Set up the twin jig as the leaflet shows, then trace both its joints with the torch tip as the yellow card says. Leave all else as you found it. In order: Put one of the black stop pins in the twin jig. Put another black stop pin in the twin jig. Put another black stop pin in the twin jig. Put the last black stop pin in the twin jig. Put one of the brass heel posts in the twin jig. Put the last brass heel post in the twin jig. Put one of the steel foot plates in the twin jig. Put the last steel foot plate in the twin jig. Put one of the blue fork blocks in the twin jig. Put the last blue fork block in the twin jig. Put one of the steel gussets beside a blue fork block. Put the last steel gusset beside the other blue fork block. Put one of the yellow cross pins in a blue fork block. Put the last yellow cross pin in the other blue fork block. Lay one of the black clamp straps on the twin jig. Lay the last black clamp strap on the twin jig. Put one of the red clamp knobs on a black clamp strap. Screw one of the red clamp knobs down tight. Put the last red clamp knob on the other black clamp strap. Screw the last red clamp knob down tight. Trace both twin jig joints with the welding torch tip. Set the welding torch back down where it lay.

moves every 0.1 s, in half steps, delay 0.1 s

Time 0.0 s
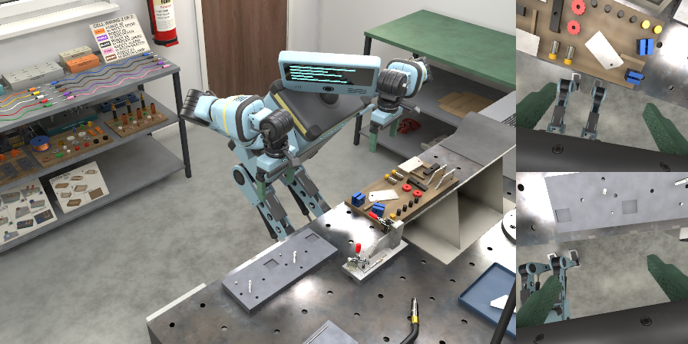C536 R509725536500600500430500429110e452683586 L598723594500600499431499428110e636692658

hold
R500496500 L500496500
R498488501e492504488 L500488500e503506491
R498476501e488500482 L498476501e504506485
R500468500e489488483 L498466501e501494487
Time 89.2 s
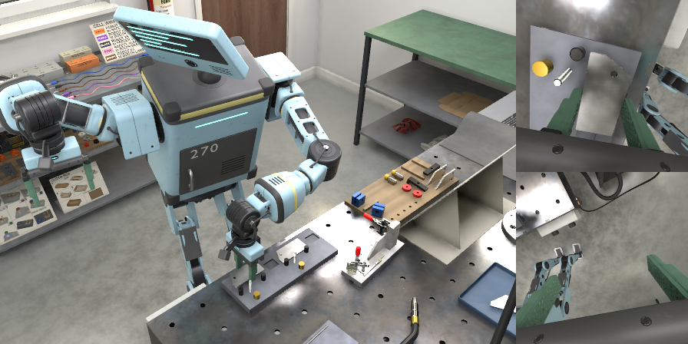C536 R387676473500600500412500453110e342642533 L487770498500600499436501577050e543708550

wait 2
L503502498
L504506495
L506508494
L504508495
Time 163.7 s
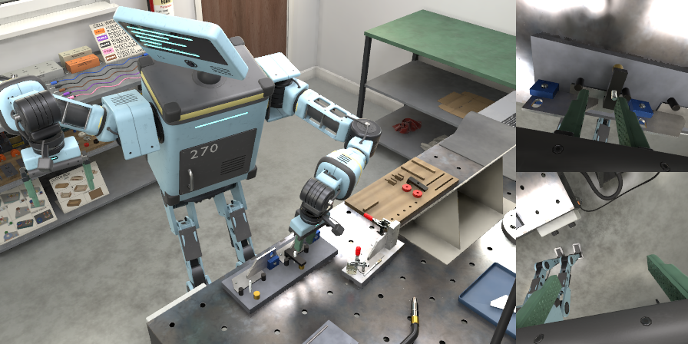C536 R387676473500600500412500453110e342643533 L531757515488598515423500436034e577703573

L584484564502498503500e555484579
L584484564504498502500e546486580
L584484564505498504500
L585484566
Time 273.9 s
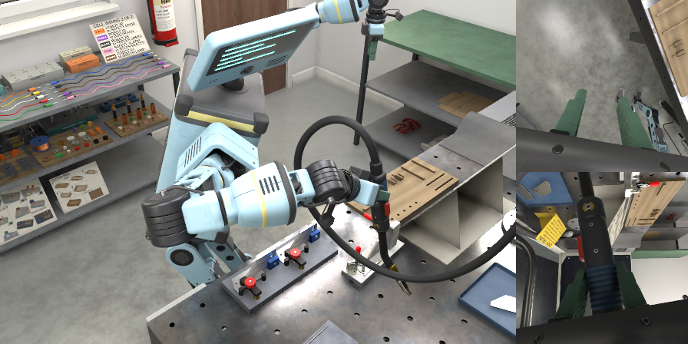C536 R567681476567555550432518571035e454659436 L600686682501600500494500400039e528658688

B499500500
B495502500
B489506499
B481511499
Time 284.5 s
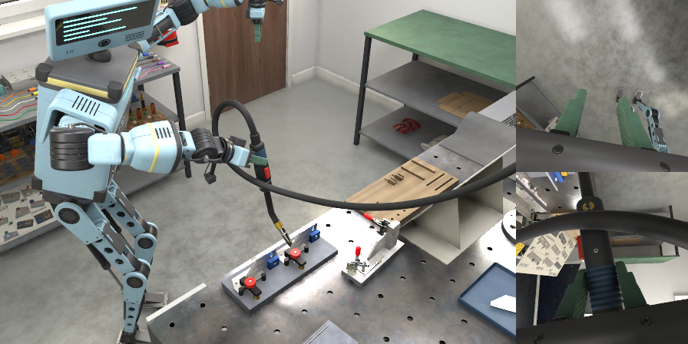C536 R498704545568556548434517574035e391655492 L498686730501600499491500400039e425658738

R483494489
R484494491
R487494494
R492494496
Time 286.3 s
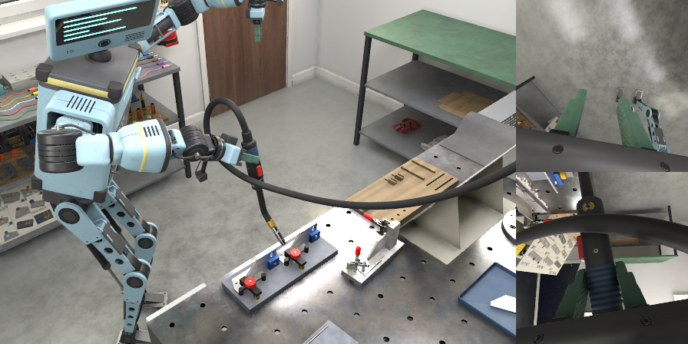C536 R492701544568556548434516574035e384654490 L498686730501600499491500400039e426658738

R433488472e429524480
R439496466e432526485
R443498466e435528488
R444500467
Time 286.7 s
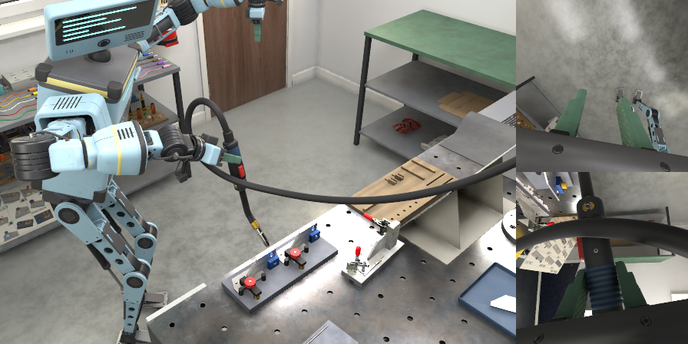C536 R479698538568556548434517574035e369658486 L498686730501600499491499400039e426658738

R443498466
R443502466
R452508467
R465514473
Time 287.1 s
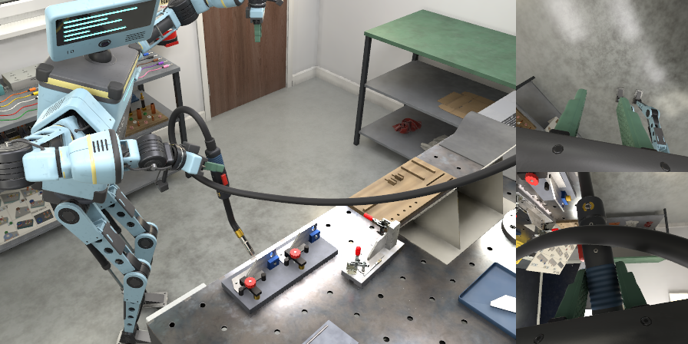C536 R468699530568555548434516574035e355662485 L498686730501600499491499400039e426658738

R482518481
R494516487
R499508496
hold
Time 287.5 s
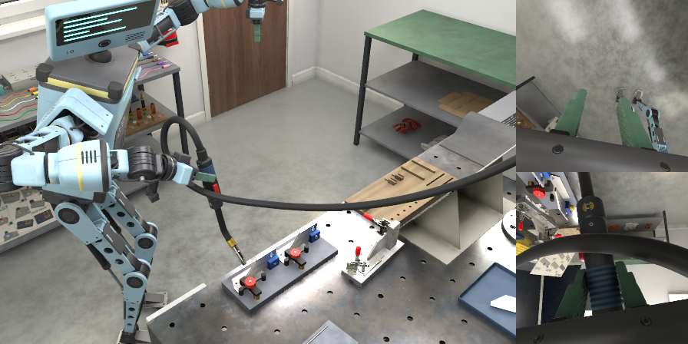C536 R463704526568556548434516573035e350663486 L498686730501600499491500400039e426658738

hold
hold
hold
hold
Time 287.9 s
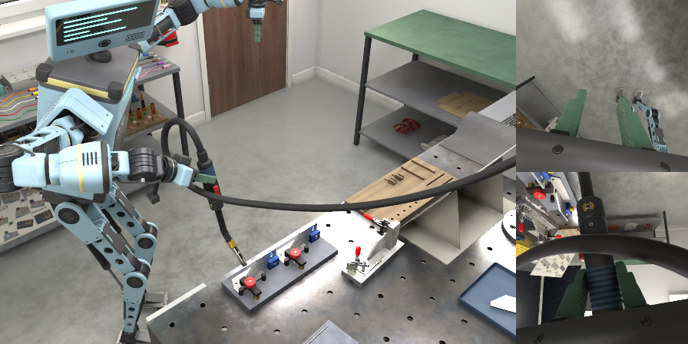C536 R463704526568556548434516573035e351664485 L498686730501600499491500400039e426658738

hold
hold
R499494498
R502494496
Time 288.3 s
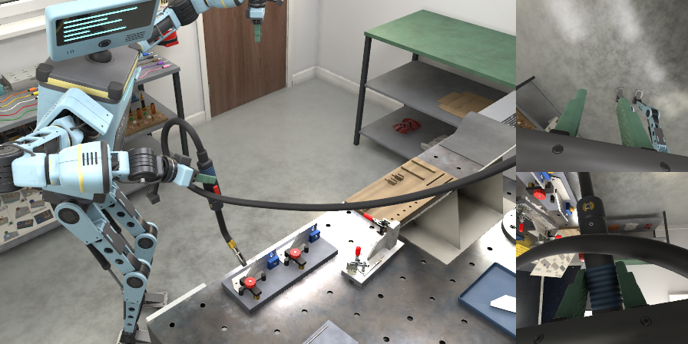C536 R464704526568556548434516573035e351664485 L498686730501600499491500400039e426658738

R504496495
R504496495
R502498496
R501498497
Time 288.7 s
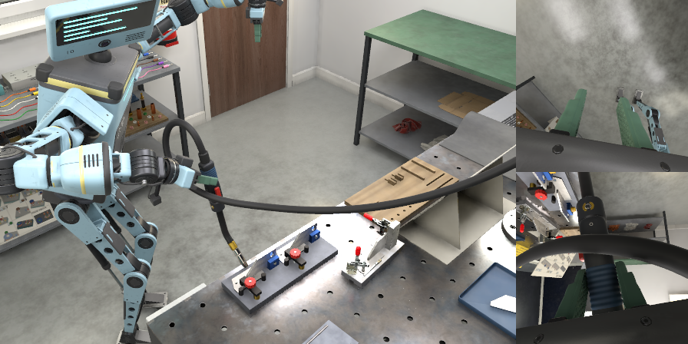C536 R465705524567556549434515574035e352665485 L498686730501600499491500400039e426658738

hold
R499498498
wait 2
R495492503
R496484508
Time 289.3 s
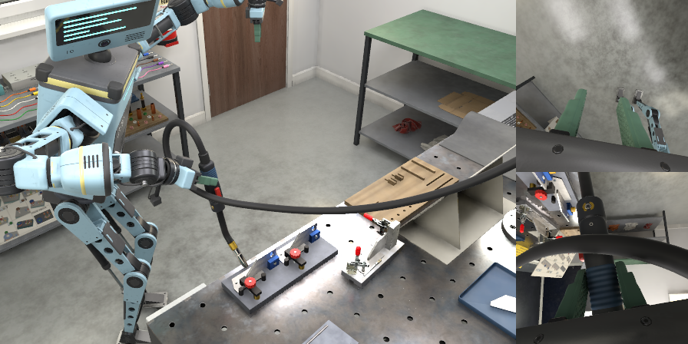C536 R465705524567556549434515573035e352665485 L498686730501600499491500400039e426658738

R502478506
R512478504
R530486502
R540494499
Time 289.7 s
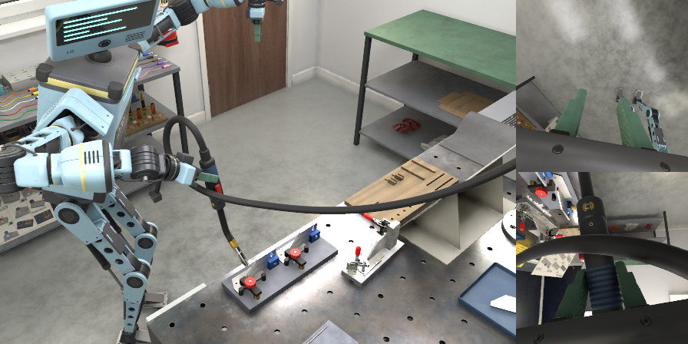C536 R466703525567556548434516574035e353664485 L498686730501600499491500400039e426658738

R534500497
R519500497
R506496498
R502494499
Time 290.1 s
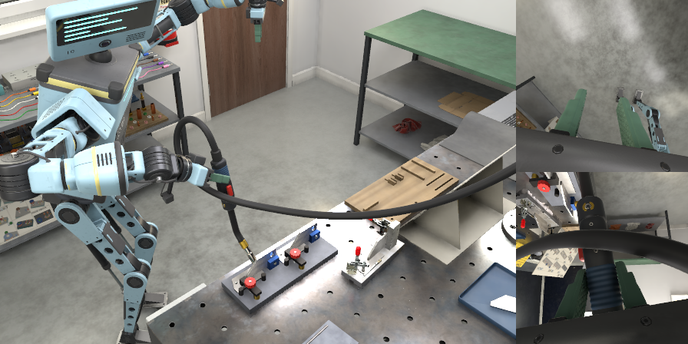C536 R473704524567556548434516574035e360668483 L498686730501600500491500400039e426658738

hold
hold
hold
hold
hold
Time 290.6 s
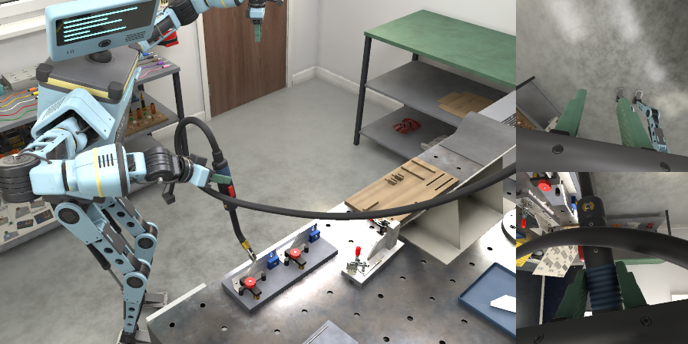C536 R474704524568556548434516574035e361668483 L498686730501600499491500400039e426658738

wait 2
R496494498
R493496497
R489496495
R486494493
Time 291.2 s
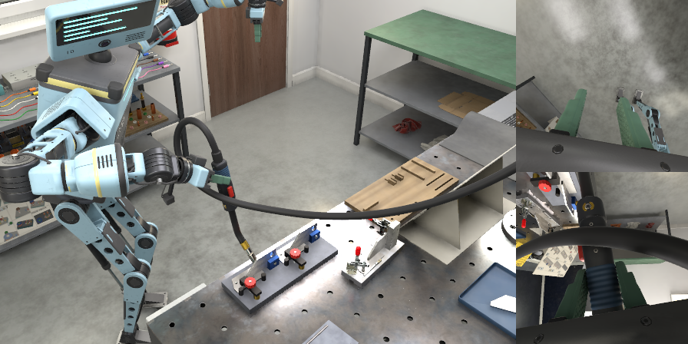C536 R473704524568556548434516573035e360668483 L498686730501600499491500400039e426658738

R483494489
R483494489
R483494489
R482494488
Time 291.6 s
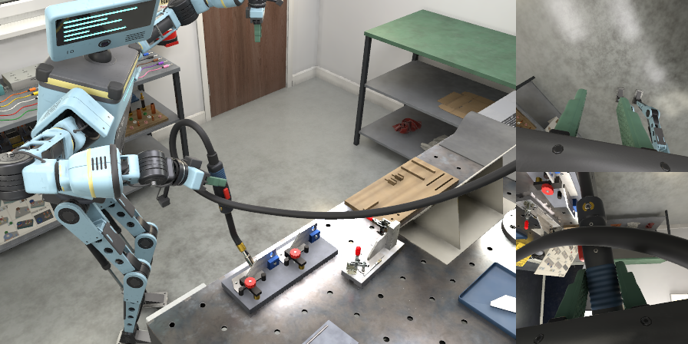C536 R470704521568556548434516574035e357667483 L498686730501600499491500400039e426658738

R481496489
R481496489
R483494489
R483494489
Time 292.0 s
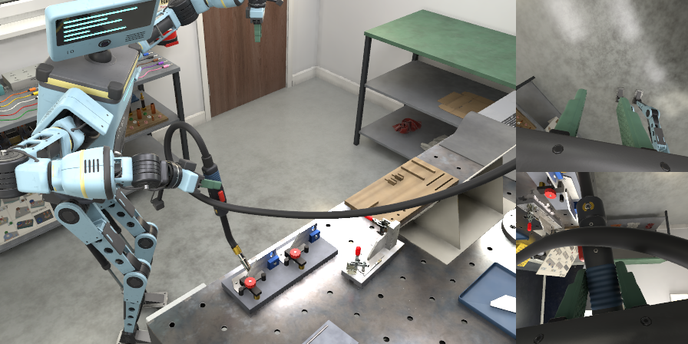C536 R467704519568556548434516573035e353666484 L498686730501600499491500400039e426658738

R482494488
R481494489
R482494488
R484496491
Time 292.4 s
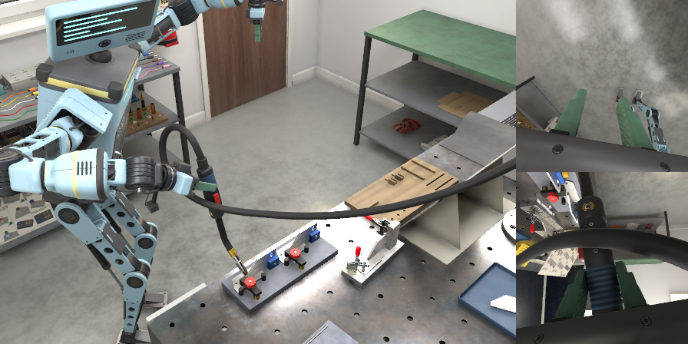C536 R464704516568556548434516574035e350666485 L498686730501600499491500400039e426658738

R488496493
R491494497
hold
hold
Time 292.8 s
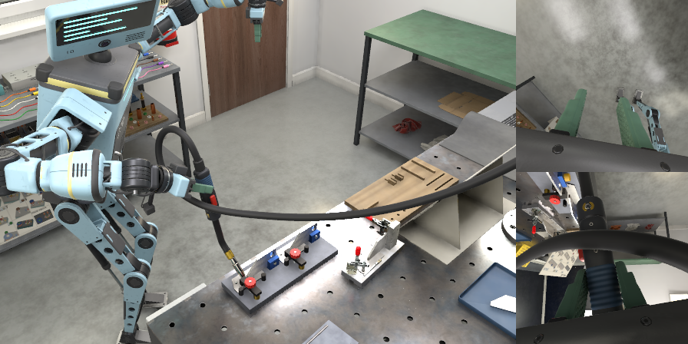C536 R462704514568556548434516574035e348666485 L498686730501600499491500400039e426658738

hold
R496490505
R492486510
R487478516
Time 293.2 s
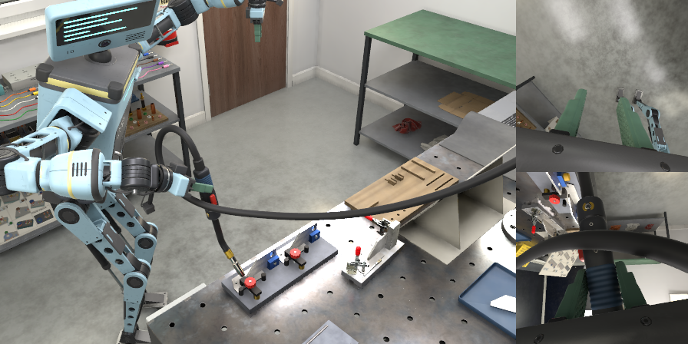C536 R462703515568556548434516574035e348665485 L498686730501600500491500400039e426658738

R483466521
R483446528e483492507
R488430532e491494504
R497420531
